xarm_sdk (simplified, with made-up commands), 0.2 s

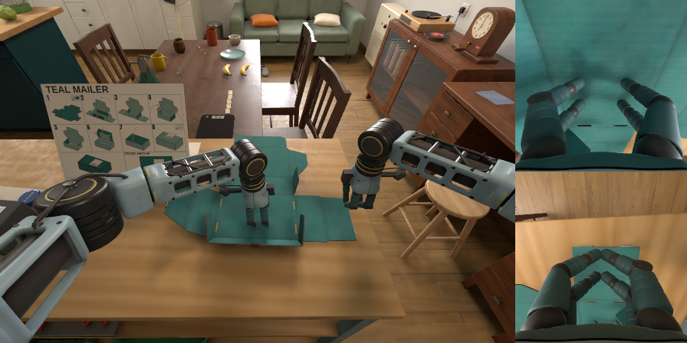R 509 -261 70, 1 -5 -100, -100 3 -1, 0, tips 19 -7 130, 19 7 130, -19 7 129, -19 -8 129. L 504 -7 19, 0 -13 -99, 100 -3 1, 48, tips 18 34 131, 19 -30 130, -19 -33 131, -19 33 131. Base. Head 0 47. Camera 130 0 596, 68 0 -73, 0 -100 0
right.set_servo_cartesian([509.4, -261.4, 69.7, -179.5, -2.8, -91.9])
right.set_gripper_position(0)
right.move_thumb(18.7, -6.8, 129.8)
right.move_index(18.6, 6.5, 130.1)
right.move_middle(-18.6, 7.0, 129.3)
right.move_ring(-18.6, -7.9, 129.4)
left.set_servo_cartesian([504.5, -6.7, 19.4, 179.5, 7.5, 88.1])
left.set_gripper_position(365)
left.move_thumb(18.2, 34.0, 130.6)
left.move_index(18.6, -30.1, 129.8)
left.move_middle(-18.6, -32.6, 131.2)
left.move_ring(-18.6, 32.6, 131.4)
base.move(0.0, 0.0, 0.0)
head.move(0.1, 46.9)

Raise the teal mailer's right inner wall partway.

right.set_servo_cartesian([508.0, -302.7, 30.3, -179.7, -3.0, -91.8])
right.move_thumb(18.8, -4.8, 129.0)
right.move_index(18.6, 3.5, 128.7)
right.move_middle(-18.6, 6.5, 129.0)
right.move_ring(-18.6, -7.1, 129.2)
left.set_servo_cartesian([503.8, -9.1, 8.3, 179.7, 8.1, 88.1])
left.set_gripper_position(358)
left.move_thumb(18.1, 32.3, 130.8)
left.move_index(18.6, -30.1, 130.8)
left.move_middle(-18.6, -29.6, 130.2)
left.move_ring(-18.6, 29.6, 130.4)
base.move(-0.1, 0.1, 0.0)
